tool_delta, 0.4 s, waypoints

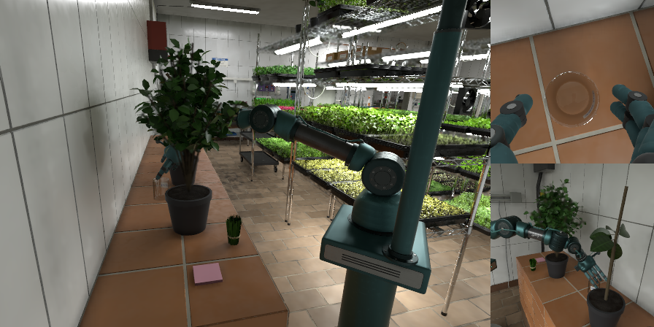R -370 392 1198, -56 83 -2, -4 0 100, 89, tips 0 -55 144, 35 103 129, 12 52 147, -12 52 146, -35 102 129. Camera 522, 1 27 96, 100 -4 0

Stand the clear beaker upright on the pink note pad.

R476505541499501500499t500501500i500500500m500500500r500500500
